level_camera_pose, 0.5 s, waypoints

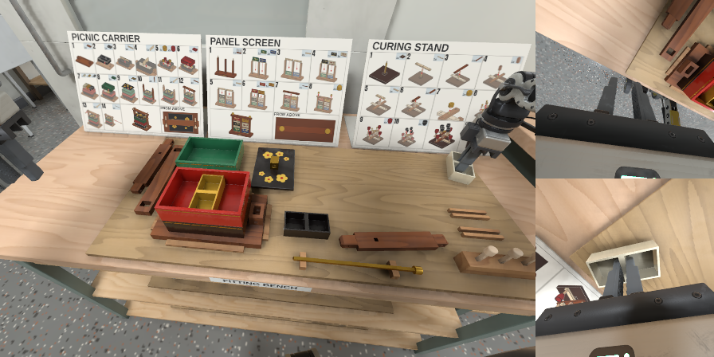R 522 409 446, 0 100 0, -44 0 -90, 7. L -395 252 255, 1 100 -1, 98 0 18, 24. Base. Head -10 46. Camera 445, 0 72 69, 100 0 0
R630602361500600500456500410007 L401563314501600499598500518024 B500500500 E500500

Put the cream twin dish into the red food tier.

R615589358500600500459500409000
